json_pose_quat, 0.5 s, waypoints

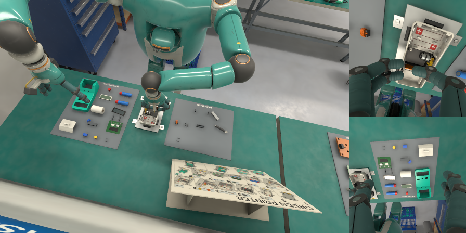R 553 -258 234, 0 0 -100, -1 -100 0, 126, tips 0 -75 146, 12 74 147, -12 74 147. L 432 39 64, -13 2 -99, 23 -97 -5, 13, tips 0 16 129, 12 -14 131, -12 -14 130. Base. Camera 815 156 761, -46 -3 -89, -21 98 8
{"right": {"position": [0.553, -0.258, 0.234], "rotation": [0.001, -1.000, 0.006, 0.000], "gripper": 0.126, "thumb": [0.000, -0.075, 0.146], "index": [0.012, 0.074, 0.147], "middle": [-0.012, 0.074, 0.147]}, "left": {"position": [0.432, 0.039, 0.064], "rotation": [0.016, -0.991, -0.115, 0.066], "gripper": 0.013, "thumb": [0.000, 0.016, 0.129], "index": [0.012, -0.014, 0.131], "middle": [-0.012, -0.014, 0.130]}, "base": [0.000, 0.000, 0.000]}

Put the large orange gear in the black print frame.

{"right": {"position": [0.553, -0.257, 0.234]}, "left": {"position": [0.447, 0.145, 0.048], "rotation": [-0.001, -0.994, -0.108, 0.002], "thumb": [0.000, 0.015, 0.129], "index": [0.012, -0.014, 0.130]}}
